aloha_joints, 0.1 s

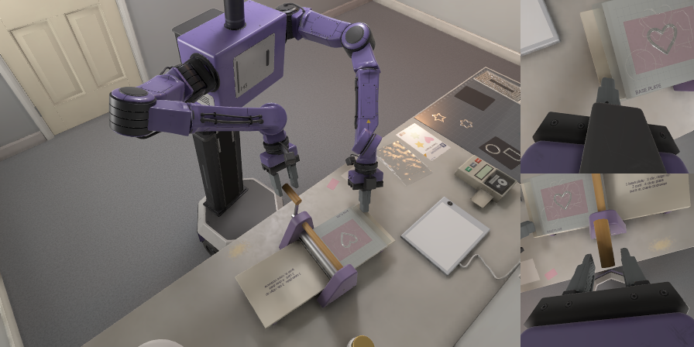R joints 141 57 39 135 55 80 69, 440 -235 1060, 41 -13 -90, -31 -95 0, 45. L joints 100 2 50 68 -66 -33 29, 628 -58 933, 39 -35 -85, -68 -74 0, 0. Torso joints 825. Camera 756 -725 1832, -41 48 -78, 77 64 0
[1.742, 0.041, 0.866, 1.181, -1.153, -0.572, 0.501, 0.00, 2.457, 0.989, 0.678, 2.363, 0.964, 1.390, 1.210, 0.48, 0.825]

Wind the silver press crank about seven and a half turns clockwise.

[1.682, 0.020, 0.875, 1.114, -1.128, -0.596, 0.459, 0.00, 2.453, 0.985, 0.681, 2.358, 0.966, 1.387, 1.210, 0.47, 0.823]
